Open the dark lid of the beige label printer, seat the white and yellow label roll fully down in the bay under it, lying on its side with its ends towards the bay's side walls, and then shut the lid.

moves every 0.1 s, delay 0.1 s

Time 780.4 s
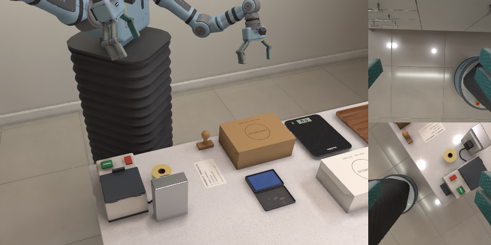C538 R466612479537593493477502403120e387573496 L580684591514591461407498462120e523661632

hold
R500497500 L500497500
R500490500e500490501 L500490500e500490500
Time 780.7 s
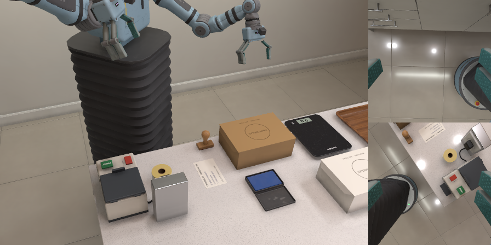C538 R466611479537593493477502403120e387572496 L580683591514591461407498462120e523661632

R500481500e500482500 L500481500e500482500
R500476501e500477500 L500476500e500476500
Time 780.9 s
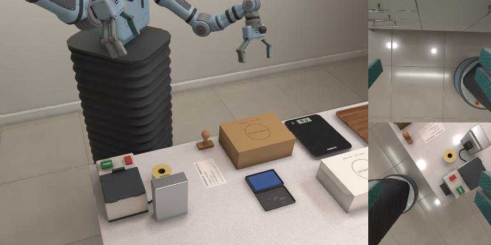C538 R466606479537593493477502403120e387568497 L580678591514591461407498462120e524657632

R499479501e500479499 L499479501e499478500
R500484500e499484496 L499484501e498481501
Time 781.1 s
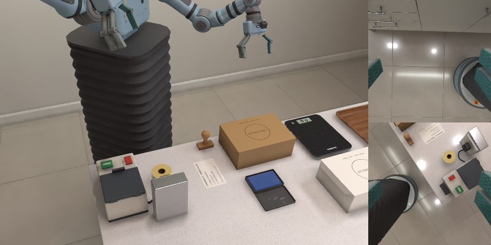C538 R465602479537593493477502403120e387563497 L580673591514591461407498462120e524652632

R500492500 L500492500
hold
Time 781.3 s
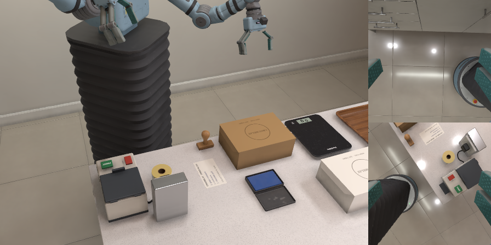C538 R465601479537593493477502403120e387561496 L580672591514591461407498462120e523649632

hold
hold
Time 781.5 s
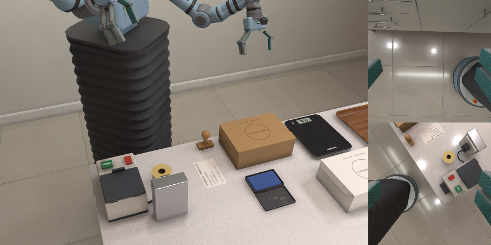C538 R466601479537593493477502403120e387562496 L580673591514591461407498462120e523650632

hold
hold
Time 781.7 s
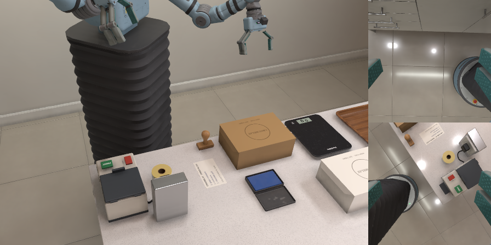C538 R466601479537593493477502403120e387561496 L580672591514591461407498462120e523650632

R500501498499498500500
R500507492496493502500
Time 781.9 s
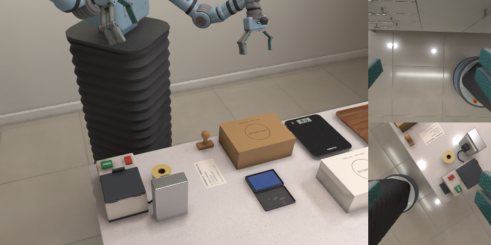C538 R466601479537593493478501402120e387562496 L580672591514591461407498462120e523650632

R499516484492486504500
R499526475489479507500
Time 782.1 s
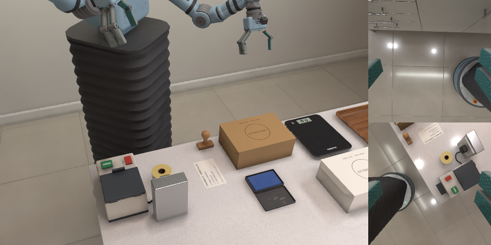C538 R465604476535593492488496401120e388564493 L580672591514591461407498462120e523650632

R499535467485472509500
R499544463482466511500
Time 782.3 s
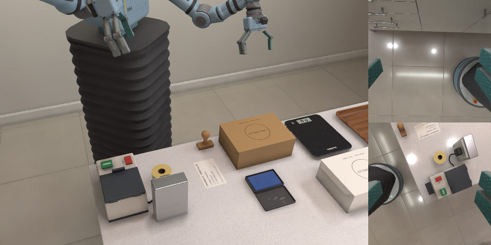C538 R466614467531594488515483403120e390570488 L580672591514591461407498462120e523650632

R499553460480460514500
R497560460479457517500
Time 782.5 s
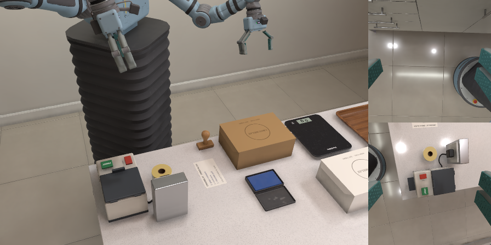C538 R466626458526595484545473415120e392580482 L580672591514591461407498462120e523650632

R495565462478455519500
R493568466479454521500
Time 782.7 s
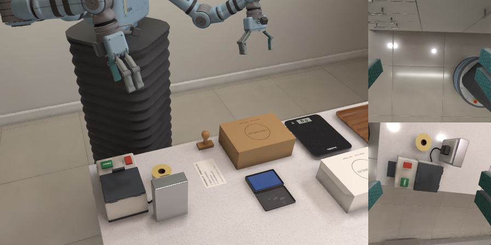C538 R465637452522595479568470433120e395593477 L580672591514591461407498462120e523650632

R491568473481456523500e508558492
R488569479483457524500e508561498
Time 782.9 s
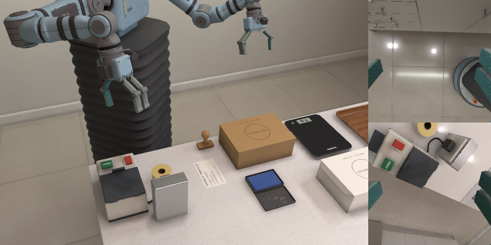C538 R463655445513595471593478471120e397605475 L580672591514591461407498462120e523650632

R486563487486461524500
R484557494489466523500
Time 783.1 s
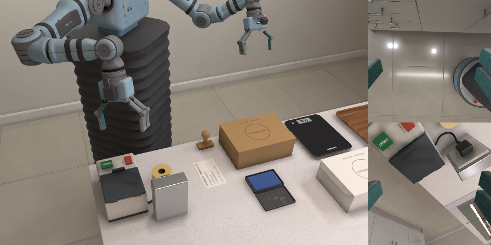C538 R461665442508594466599489493120e398617476 L580672591514591461407498462120e523650632

R485548499491471521500
R486539502493476519500
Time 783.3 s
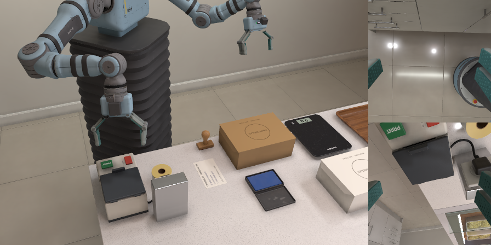C538 R458676441502592461599504516120e398627478 L580672591514591461407498462120e523650632

R489529503496482515500
R492520503497488510500
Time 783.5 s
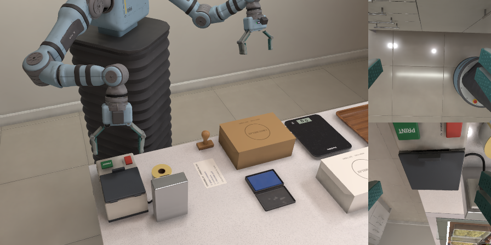C538 R455683442498591458594516530120e399634481 L580672591514591461407498462120e523650632

R495510502498494505500
hold
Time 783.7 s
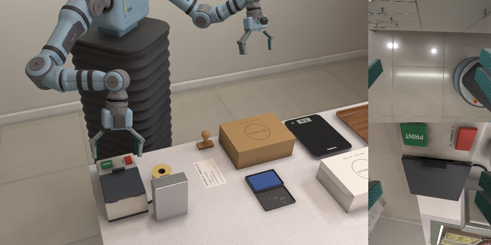C538 R454685442496590456592520534120e398636482 L580672591514591461407498462120e523650632

hold
hold
R500505500500501496460
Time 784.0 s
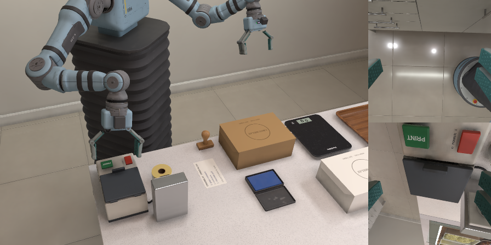C538 R454686442497590456592520534120e398636482 L580672591514591461407498462120e523650632

R500511500500500493460
R499512501500500492460
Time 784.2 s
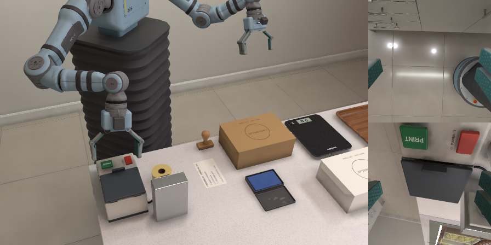C538 R454689442501590456593515534106e396633481 L580672591514591461407498462120e523650632

R500511501500500492460
R500510501500500493460
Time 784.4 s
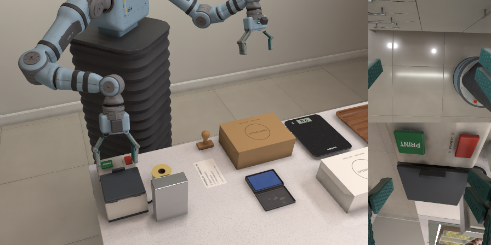C538 R454691442506590456594510534067e393629481 L580672591514591461407498462120e523650632

R500509501501499495473
R500507501502499497500
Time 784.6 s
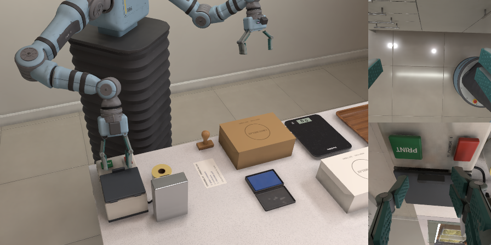C538 R454693443509590457594507534050e392626480 L580672591514591461407498462120e523650632

R500506501
R500503500500500499500
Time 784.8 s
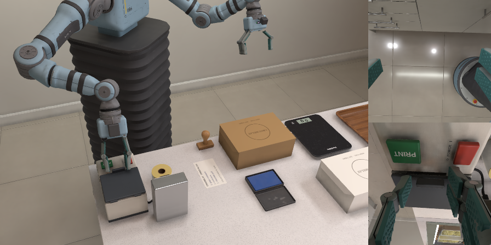C538 R454694443510590458594506534050e392626480 L580672591514591461407498462120e523650632

R500500500
hold
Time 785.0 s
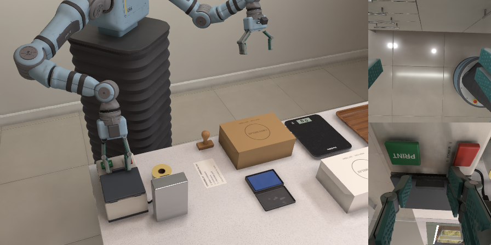C538 R454694443511590457594505534050e392626480 L580672591514591461407498462120e523650632

hold
R500500500500500500460
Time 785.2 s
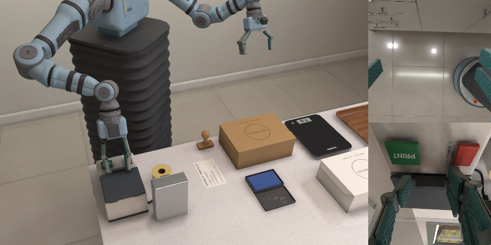C538 R454694443511590457594505534050e392625480 L580672591514591461407498462120e523650632

R500500500500500500460
R500500500500500500460
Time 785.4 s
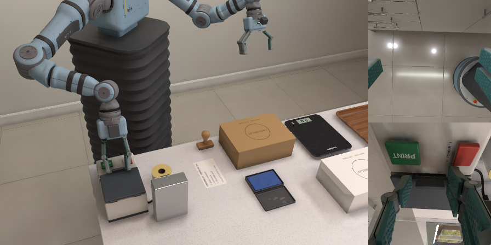C538 R454694443511590457594505534039e392626480 L580672591514591461407498462120e523650632

R499500500500500500460
hold
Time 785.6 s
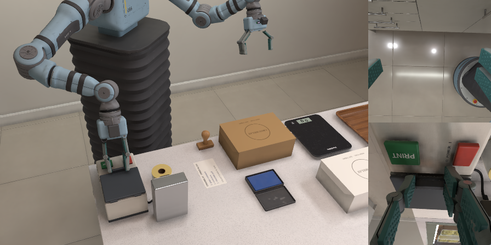C538 R454694443511590457594505534039e392625480 L580672591514591461407498462120e523650632

R499498501496500500500
R499497501491500499500
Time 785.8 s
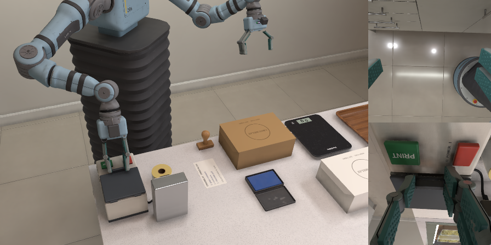C538 R454694443511588454594505534039e391625480 L580672591514591461407498462120e523650632

R499496501488500499500
R499496501487499500500
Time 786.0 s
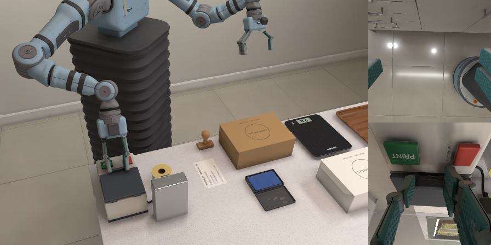C538 R454693443513583446594507534040e390626481 L580672591514591461407498462120e523650632

R500496502488499501500
R500497502490499501500
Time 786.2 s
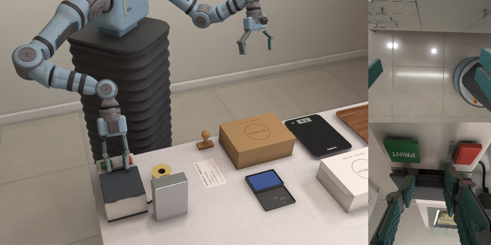C538 R454693443513579440594510533040e389630483 L580672591514591461407498462120e523650632

R500494501497499502500
R500491499504499503500
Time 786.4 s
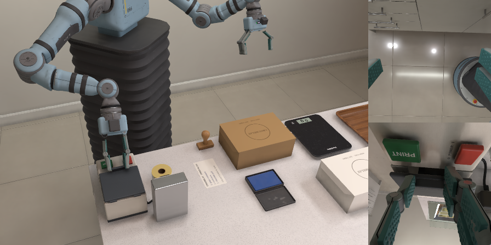C538 R454692443513579440594510534040e389631484 L580672591514591461407498462120e523650632

R500492500505499503500
hold
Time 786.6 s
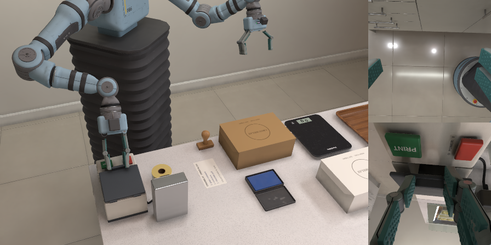C538 R454691442513581443593510535039e390625481 L580672591514591461407498462120e523650632

hold
R500491498507500505500
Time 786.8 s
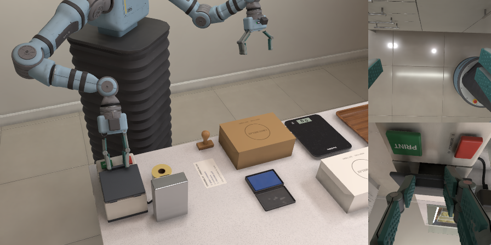C538 R454691442513581442593510535039e390625481 L580672591514591461407498462120e523650632

R501483495514500508500
R502479492517500509500
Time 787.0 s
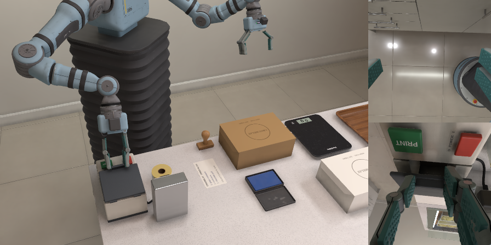C538 R455686441506589455592512536040e393622479 L580672591514591461407498462120e523650632

R502480490516500508500
R503482489517500507500
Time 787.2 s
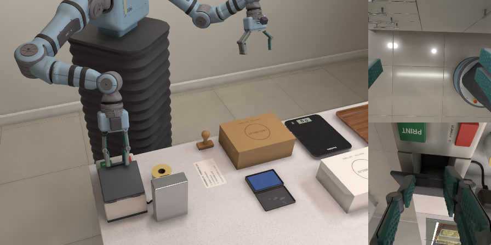C538 R455683439502593464592512537040e396626479 L580672591514591461407498462120e523650632

R504485491516500506500
R504492496509500503500
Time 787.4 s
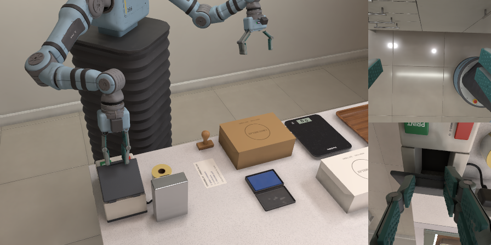C538 R456679436497598479591511540040e405634479 L580672591514591461407498462120e523650632

R502497499502500501500
hold
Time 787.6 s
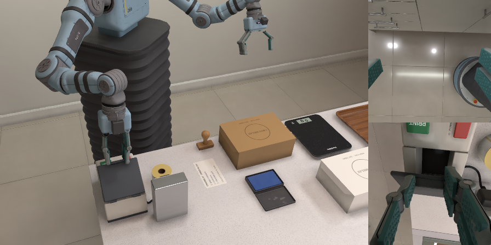C538 R456679436497598479591511540040e407635479 L580672591514591461407498462120e523650632

hold
R501499501499500500540
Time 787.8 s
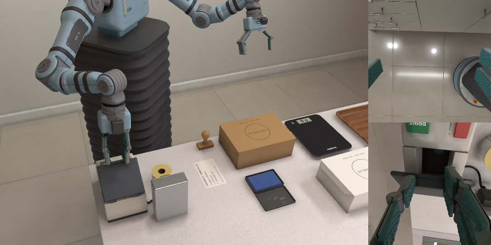C538 R456679436497598479591511540040e407635479 L580672591514591461407498462120e523650632

R501499501500500500540
R500499501500500501540
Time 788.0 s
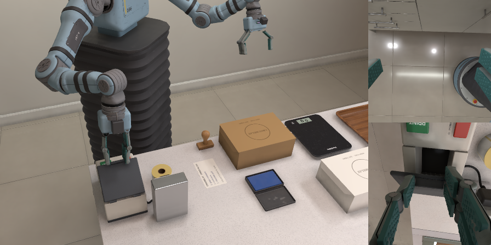C538 R456679436497598479591511540054e407635479 L580672591514591461407498462120e523650632

R500500501500500501531
hold
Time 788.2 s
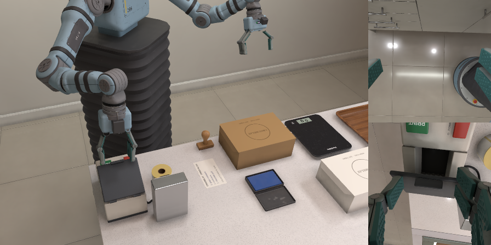C538 R456679437497598479591512540085e408635479 L580672591514591461407498462120e523650632

hold
R499499501499501499500
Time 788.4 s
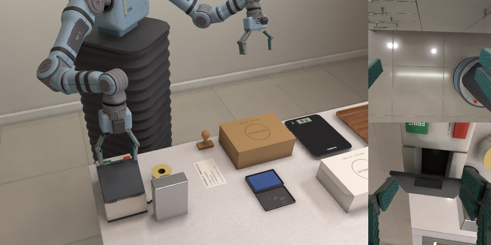C538 R456679437497598479591512540085e408635479 L580672591514591461407498462120e523650632

R497497508494504499500
R495495515490507499500
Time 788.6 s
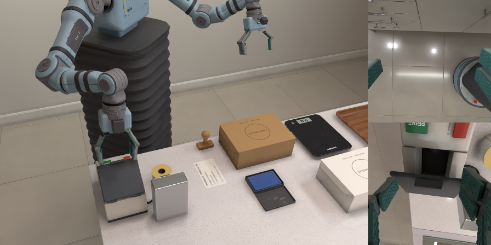C538 R456678438497596473593513536085e405634479 L580672591514591461407498462120e523650632

R494499520488508499500
R494505521487507499500
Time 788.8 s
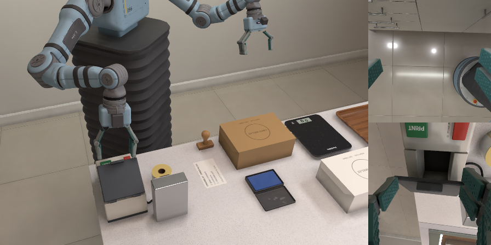C538 R455678442496594467594515530085e400630479 L580672591514591461407498462120e523650632

R496512518487506498500
R498516512487506497500
